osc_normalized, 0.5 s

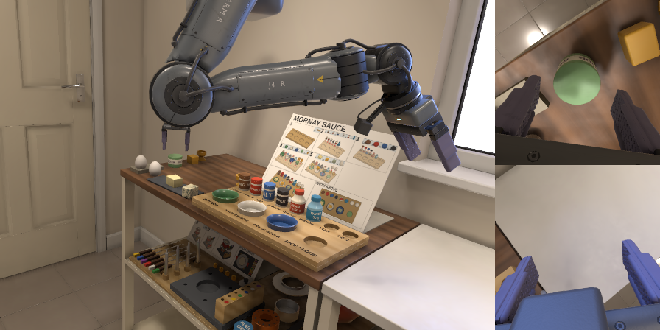R 373 -262 294, 61 -4 -79, 5 -100 9, 94. L -82 615 79, 0 0 -100, 99 -15 0, 77. Base. Camera -137 -888 453, 22 94 -27, 98 -20 9

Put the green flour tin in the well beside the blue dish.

[0.000, 0.000, 0.000, 0.000, 0.000, 0.000, -1.00, 0.002, -0.009, -0.197, 0.000, 0.000, 0.000, -0.64, 0.000, 0.000, 0.000]
